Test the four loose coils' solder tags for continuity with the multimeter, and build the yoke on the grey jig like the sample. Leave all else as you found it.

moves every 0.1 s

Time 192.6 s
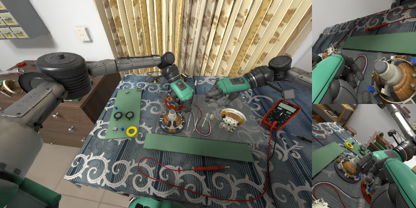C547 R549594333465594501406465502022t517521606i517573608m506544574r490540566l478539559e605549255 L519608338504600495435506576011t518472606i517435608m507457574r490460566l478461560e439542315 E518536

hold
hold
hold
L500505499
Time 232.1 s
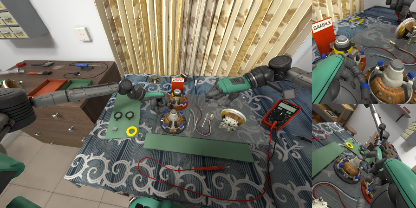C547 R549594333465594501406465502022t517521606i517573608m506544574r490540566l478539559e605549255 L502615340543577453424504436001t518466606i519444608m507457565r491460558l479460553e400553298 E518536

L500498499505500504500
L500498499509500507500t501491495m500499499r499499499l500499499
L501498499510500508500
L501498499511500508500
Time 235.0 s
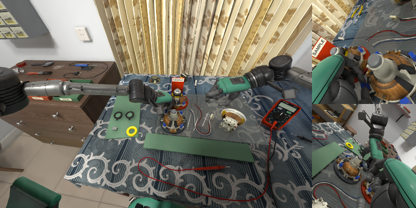C547 R549594333465594501406465502022t517521606i517573608m506544574r490540566l478539559e606549255 L502614340504600504422505438002t518466606i519443608m507455563r490458556l478458551e403541302 E518536

hold
L500500499
L500498499
L500497499503501502500
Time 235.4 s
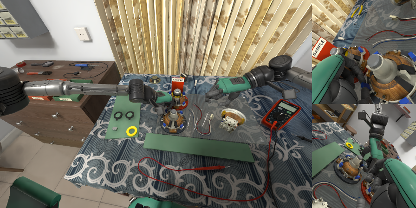C547 R549594333465594501406465502022t517521606i517573608m506544574r490540566l478539559e605549255 L502614340504600504422505438002t518466606i519443608m507455563r490458556l478458551e403541302 E518536

L500496500506501504500
L500496499509500507500
L501497499509500508500
L501500498508500506500
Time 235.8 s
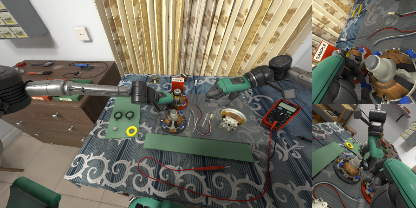C547 R549594333465594501406465502022t517521606i517573608m506544574r490540566l478539559e606549255 L502613340496599514421505439002t518466606i519443608m507455563r490458556l478458551e404541303 E518536

hold
L500502499502500501500
hold
hold
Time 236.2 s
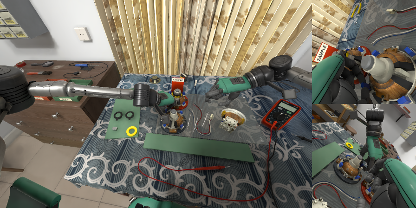C547 R549594333465594501406465502022t517521606i517573608m506544574r490540566l478539559e606549255 L502613340493598518420505440002t518466606i519443608m507455563r490458556l478458551e405542303 E518536

hold
L499500501496499498500
L498500501493498495500e497496498
L498501501494498495500
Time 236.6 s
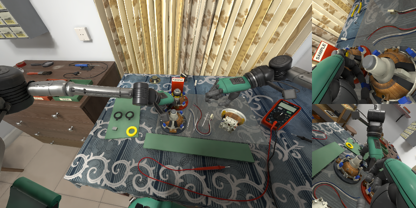C547 R549594333465594501406465502022t517521606i517573608m506544574r490540566l478539559e605549255 L501613340495599513421505438002t518466606i519443608m507455563r490458556l478458551e404541303 E518536

L499502500
L500503500
L500503500
hold
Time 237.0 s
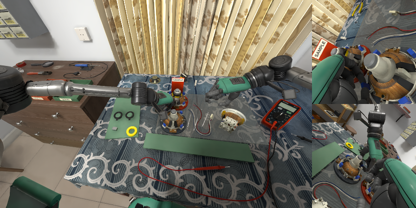C547 R549594333465594501406465502022t517521606i517573608m506544574r490540566l478539559e605549255 L501614340498599511422505438002t518466606i519443608m507455563r490458556l478458551e404541303 E518536

L500502499
hold
hold
hold
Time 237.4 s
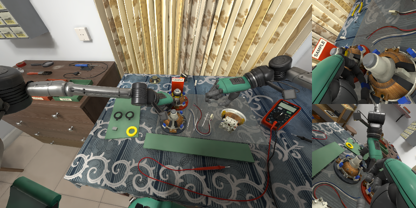C547 R549594333465594501406465502022t517521606i517573608m506544574r490540566l478539559e605549255 L501615340498599511422505438002t518466606i519443608m507455563r490458556l478458551e404541303 E518536

L500502500t502485492i503516490m500500501l501501501
L500503500t503477485i505523482r500500501
L500505500t503475483i506524480r500499500
L500507500t503474483i506525480
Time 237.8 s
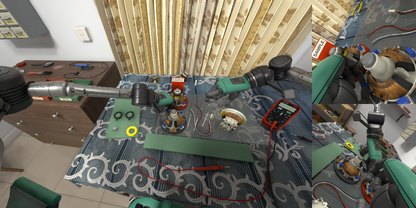C547 R549594333465594501406465502022t517521606i517573608m506544574r490540566l478539559e606549255 L501615340498599511422505438002t518466606i518443608m507455563r490457557l479459552e404542303 E518536

L500509500l500499499
L499509499m500500499
L499512499
L499514499
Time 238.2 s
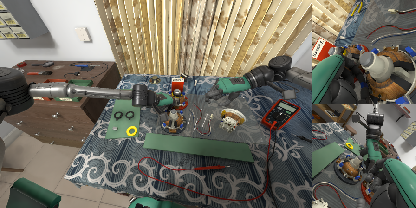C547 R549594333465594501406465502022t517521606i517573608m506544574r490540566l478539559e606549255 L502616341498599512422506438002t518465606i519443608m507455563r490457556l478458551e404543303 E518536

hold
hold
L498510500
L498506500
L498503500
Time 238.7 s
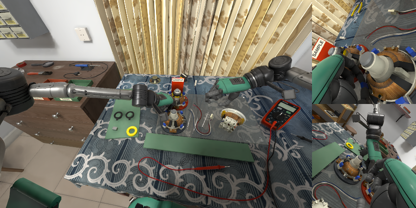C547 R549594333465594501406465502022t517521606i517573608m506544574r490540566l478539559e605549255 L502616341498599512422506438002t518465606i519443608m507455562r490457556l478458551e404543303 E518536

L498501499
hold
L499501500
L499501500
hold
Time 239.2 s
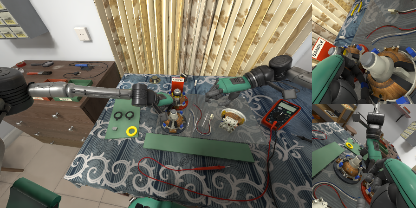C547 R549594333465594501406465502022t517521606i517573608m506544574r490540566l478539559e605549255 L501616340498599511422505438001t518465606i519443608m507455562r490457556l478458551e404542303 E518536

hold
Lt502486492i503515491
Lt500501500i500501500
Li500499500
Lt500502500i500498500
Lt500502500i500498500
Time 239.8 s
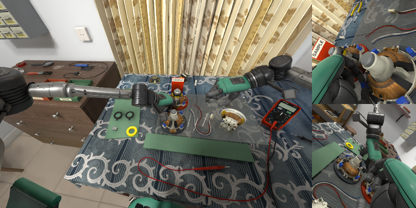C547 R549594333465594501406465502022t517521606i517573608m506544574r490540566l478539559e605549255 L501616340498599511422505438003t518467606i519442608m507455562r490457556l478458551e404542303 E518536

Lt500503500i500497500
Lt500505500i499493500m500501504r500502503l500502503
Lt500502500i499492500m500502507r500501503l500501503
Li499497500m500502507r500502507l501502506
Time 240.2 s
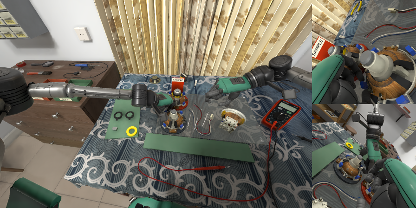C547 R549594333465594501406465502022t517521606i517573608m506544574r490540566l478539559e605549255 L501616340498599511422505438010t518471606i518437608m507456565r490458558l478459552e404542303 E518536

Lm500500506l500501503
L500496500m500500505r500500503l500500503
L500490500r500500502l500500502
L500483500r500500502
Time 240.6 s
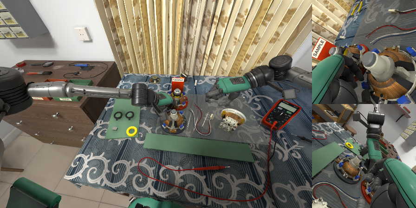C547 R549594333465594501406465502022t517521606i517573608m506544574r490540566l478539559e606549255 L501615340498599511422505438009t518470606i517435608m507457573r490459564l478460557e404542303 E518536

L500480499
L500484500r500501501l501500501
L500491500
Lr500500501
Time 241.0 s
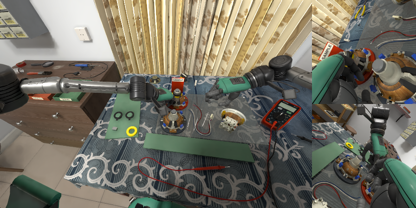C547 R549594333465594501406465502022t517521606i517573608m506544574r490540566l478539559e606549255 L501609340498599511422505438009t518470606i517435608m507457574r490460566l479460559e403540302 E518536

Ll500501501
hold
L499500500t500503500i500498500
L493500505501499501500t499506500i499495499
L485500512502498502500e494495496
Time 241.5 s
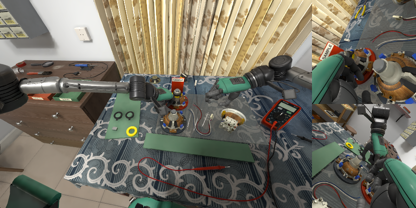C547 R549594333465594501406465502022t517521606i517573608m506544574r490540566l478539559e605549255 L500609341497599512422505437013t518473606i517433608m507457574r490460566l479461560e402540302 E518536

L474501521504498504500
L466500528505497505500i500499500
L459502533505496506500
L457501535506496506500
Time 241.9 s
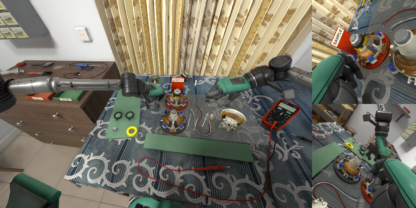C547 R549594333465594501406465502022t517521606i517573608m506544574r490540566l478539559e605549255 L488609351491598517425504435017t517476606i517430607m507457574r490460566l479461560e398538298 E518536

L456501535506497506500
L456501535507497506500e489497490
L456501535507496506500
L456501535506496506500
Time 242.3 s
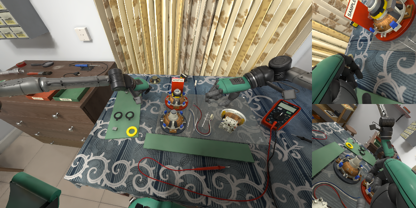C547 R549594333465594501406465502022t517521606i517573608m506544574r490540566l478539559e605549255 L470610366482595525427504431017t517476606i517430607m507457574r490460566l479461560e393538294 E518536

L456502535506496506500
L457501535506496507500
L460501533506497507500
L464502529505497506500
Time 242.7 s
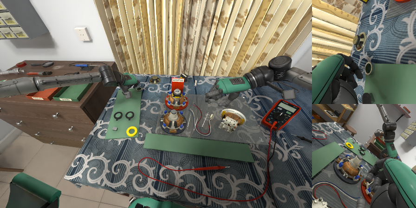C547 R549594333465594501406465502022t517521606i517573608m506544574r490540566l478539559e605549255 L453610379472591531430503428017t517476606i517430607m507457574r490460566l479461560e391538292 E518536

L474507520504498504500e502500502
L486510511
L495507504
L499503501
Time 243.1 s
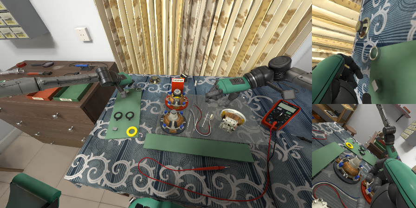C547 R549594333465594501406465502022t517521606i517573608m506544574r490540566l478539559e605549255 L445614385468589533432503427017t517476606i517430607m507457574r490460566l479461560e392539293 E518536

hold
hold
hold
L501505499
L501510498
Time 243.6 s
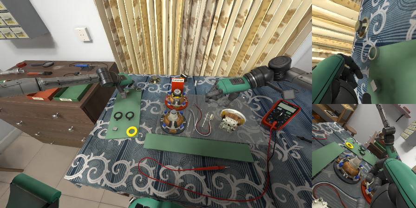C547 R549594333465594501406465502022t517521606i517573608m506544574r490540566l478539559e605549255 L445615385468589533432503427017t517476606i517430607m507457574r490460566l479461560e392539293 E518536

L500513498
L500512499
L500511500
L500509499
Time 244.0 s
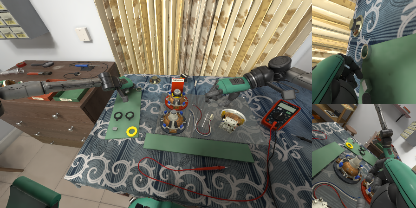C547 R549594333465594501406465502022t517521606i517573608m506544574r490540566l478539559e605549255 L445620385468589533432503427017t517476606i517430607m507457574r490460566l479461560e393541294 E518536

L500505500
hold
hold
Lt500497500i500502500
L500500499t500495500i500504500
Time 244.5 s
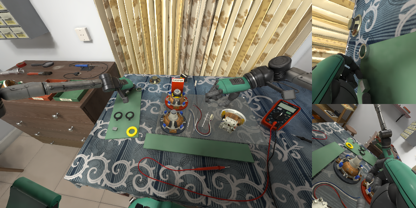C547 R549594333465594501406465502022t517521606i517573608m506544574r490540566l478539559e605549255 L445621385468589534432503427015t517475606i517431607m507457574r490460566l479461560e393541294 E518536

Li500504500
Li501504500
Li501505500
Lt500498500
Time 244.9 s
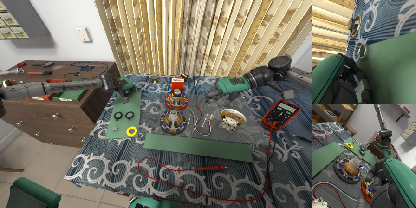C547 R549594333465594501406465502022t517521606i517573608m506544574r490540566l478539559e605549255 L445621385468589534432503427009t517471606i518437607m507457574r490460566l479461560e393541294 E518536

Li500504500
Lt501500499i500501499
Lt501496498i501504498m500500498r500500497l500499498
Lt501492496i501507496m500500497l501500497
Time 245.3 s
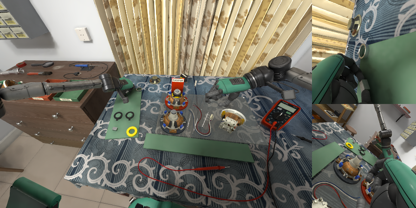C547 R549594333465594501406465502022t517521606i517573608m506544574r490540566l478539559e605549255 L445621385468589533432503427008t518470606i518438607m507457573r490460565l479461559e393541294 E518536

Lm500500497r500500497l501500497
Lt501491496i502509496m500500497r500500497l501499497
Li502510496m500500497r500500497l501500497
Lm500500497r500500497l500500498
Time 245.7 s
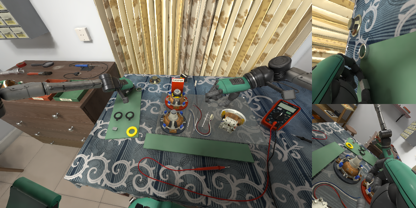C547 R549594333465594501406465502022t517521606i517573608m506544574r490540566l478539559e605549255 L445621385468589534432503427007t518469606i519438608m507457569r491460561l479461555e393541294 E518536

Lm500500497r500500497l500500498
hold
L500499500t500492496m500500497r500499497l500499498
L500495500
L500490500
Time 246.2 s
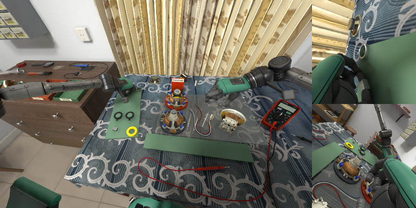C547 R549594333465594501406465502022t517521606i517573608m506544574r490540566l478539559e605549255 L445620385468589533432503427007t518469606i518438608m507457565r491459557l479460552e393541294 E518536

L500485500m500499498r499499499l500499499
L500483500
L500487500
Lm500499500r500499499
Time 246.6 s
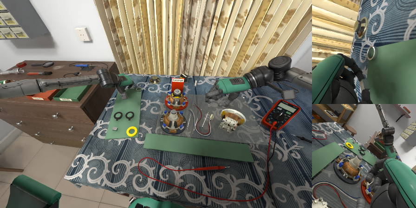C547 R549594333465594501406465502022t517521606i517573608m506544574r490540566l478539559e605549255 L445615385468589534432503427007t518469606i518438608m507456563r490458557l478459551e392540293 E518536

hold
hold
L504494495500502500500
L509486490500505500500
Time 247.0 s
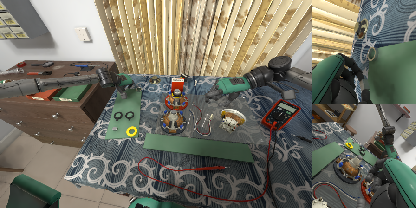C547 R549594333465594500406465502022t517521606i517573608m506544574r490540566l478539559e605549255 L446613384469589534430503428008t518469606i518438608m507455563r490458556l478459551e392539293 E518536

L516475483500509500500
L522469477500512500500
L526464473500515500500
L529464470500516500500
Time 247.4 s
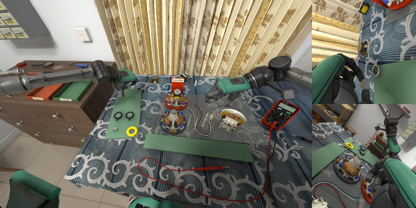C547 R549594333465594501407465502022t517521606i517573608m506544574r490540566l478539559e605549255 L455601375475589539419503441008t518469606i518438608m507455563r490458556l478459551e388537289 E518536

L531467467500516500500e493492491
L534473465500516500500e495491494
L536480463499516500500
L538487461499516500500
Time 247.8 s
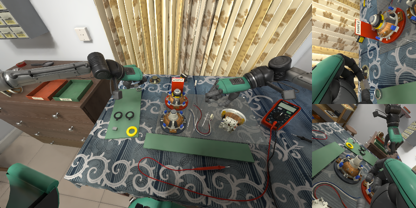C547 R549594333465594500406465502022t517521606i517573608m506544574r490540566l478539559e605549255 L469591361484589544408503461008t518469606i518438608m507455563r490458556l478459551e386533286 E518536

L539490461499516500500
L539493460500516500500
L539493461500515500500
L538493461500515499500
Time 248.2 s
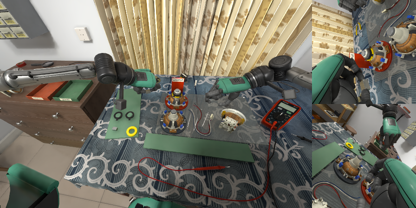C547 R549594333465594501406465502022t517521606i517573608m506544574r490540566l478539559e605549255 L485587346494588546402503481008t518469606i518438608m507455563r490458556l478459551e387533288 E518536

L538493461499515499500e511493512
L538494461499516500500
L539494461500516500500
L538497462500515500500
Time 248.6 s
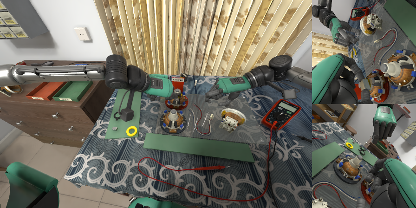C547 R549594333465594501406465502022t517521606i517573608m506544574r490540566l478539559e605549255 L501585330504588546400504502008t518469606i518438608m507455563r490458556l478459551e392530293 E518536

L532511467500513500500
L523527476500510500500
L512540487e513512511
L505543495
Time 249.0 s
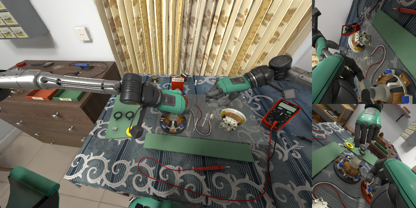C547 R549594333465594501406465502022t517521606i517573608m506544574r490540566l478539559e605549255 L509596322509589546401503514008t518469606i518438608m507455563r490458556l478459551e399532300 E518536

L500537499
L499527499
L500515500
L500508500
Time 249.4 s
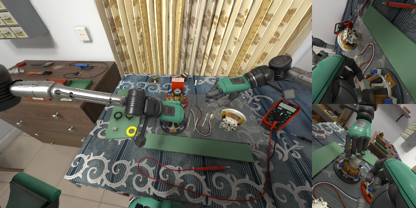C547 R549594333465594501406465502022t517521606i517573608m506544574r490540566l478539559e606549255 L509606322509589546401503514008t518469606i518438608m507455563r490458556l478459551e401538301 E518536

L500503500
hold
hold
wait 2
L500502501
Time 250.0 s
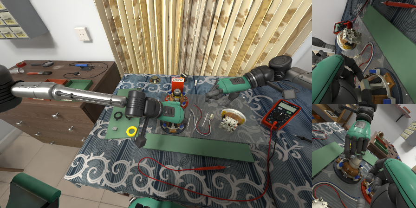C547 R549594333465594501406465502022t517521606i517573608m506544574r490540566l478539559e605549255 L509606322509589546401504513008t518469606i518438608m507455563r490458556l478459551e401538301 E518536

L500504501
L500504500
L500504500
L500504500
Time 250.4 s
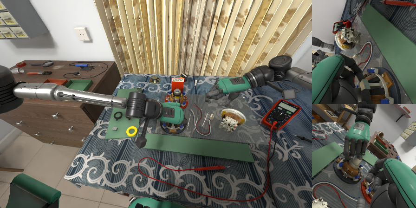C547 R549594333465594501406465502022t517521606i517573608m506544574r490540566l478539559e605549255 L509608322509588546401504514008t518469606i518438608m507455563r490458556l478459551e401539301 E518536

L500504500
hold
L500502500
hold
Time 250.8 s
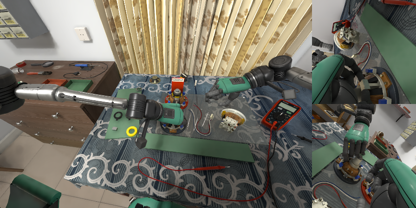C547 R549594333465594501406465502022t517521606i517573608m506544574r490540566l478539559e605549255 L509609322509589546401503514008t517469606i518438608m507455563r490458556l478459551e401540301 E518536

hold
L500500500t501486493i503516490m500500501r500500501
L500501500t502477487i505523483
L500503500t503475485i506525482
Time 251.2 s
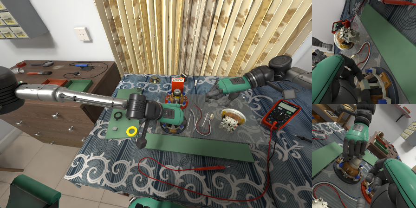C547 R549594333465594501406465502022t517521606i517573608m506544574r490540566l478539559e605549255 L509610322509588546401504514008t518469607i518438608m507455564r490458557l478459551e402540301 E518536

L500503500t503474484i506526481m500500499r500499499
L500505500
L500507500
L500509500
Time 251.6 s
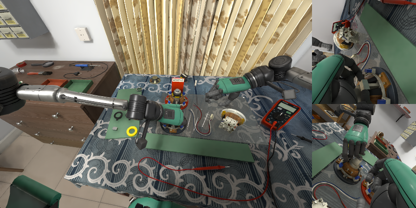C547 R549594333465594501406465502022t517521606i517573608m506544574r490540566l478539559e606549255 L510610322510588546401504514008t517469606i518438608m507455563r490457556l478459551e402541302 E518536

L499511500
L499514500i505526483
L499515501
L499515501
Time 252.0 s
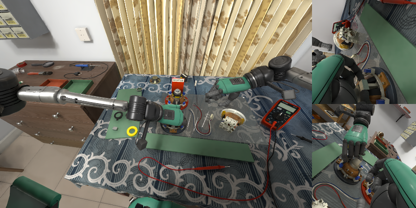C547 R549594333465594501406465502022t517521606i517573608m506544574r490540566l478539559e606549256 L510611323511588547401505514008t516469606i518437608m507455563r490457556l478459551e402541302 E518536

hold
L500509501
L500504501
L500500501
L500496500
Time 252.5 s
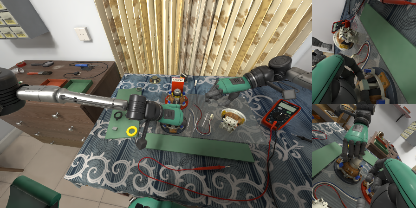C547 R549594333465594501406465502022t517521606i517573608m506544574r490540566l478539559e606549255 L510610322510588546401504514007t516469606i519438608m507455563r490457556l478459551e402541301 E518536

L500496500
L500496500t504473483i505525481
hold
hold
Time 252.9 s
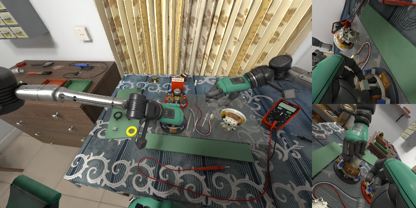C547 R549594333465594501406465502022t517521606i517573608m506544574r490540566l478539559e606549255 L509609322509589545401504514007t516469607i518438609m507455563r490457556l478459551e401540301 E518536

hold
hold
L499501501t504475484i505524482l500499500
L499502501t503481489i503518488
L499502501t501493497i501507497l500501500
